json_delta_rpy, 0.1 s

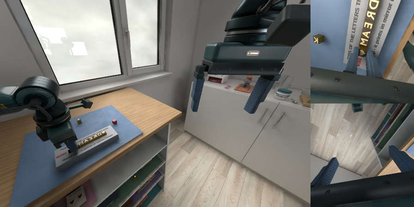R 327 -132 243, 0 0 -100, 0 100 0, 110. L 349 305 61, 13 13 -98, -67 -72 -18, 17. Base. Camera 120 5 358, 88 5 -48, 6 -100 0

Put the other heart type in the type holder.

{"left": {"position": {"x": 1.2, "y": 1.2, "z": -2.4}, "rotation": {"roll": -1.7, "pitch": 1.5, "yaw": 0.1}, "grip": 0.08}}
